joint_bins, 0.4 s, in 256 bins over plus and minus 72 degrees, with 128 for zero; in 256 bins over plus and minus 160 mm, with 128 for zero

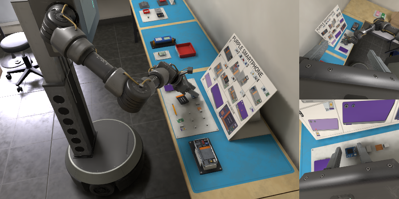R joints 57 34 -89 100 -26 -55 -76, 603 -159 40, 68 14 -72, 20 -98 0, 43. L joints 127 37 -60 127 -72 21 -40, 395 68 603, 38 -65 -66, -89 -46 -6, 110. Torso joints 815. Base. Camera 459 -1164 958, -6 72 -69, 100 1 -7

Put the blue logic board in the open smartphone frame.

128 128 127 127 129 128 127 101 128 128 128 128 128 128 128 255 128 128 128 128
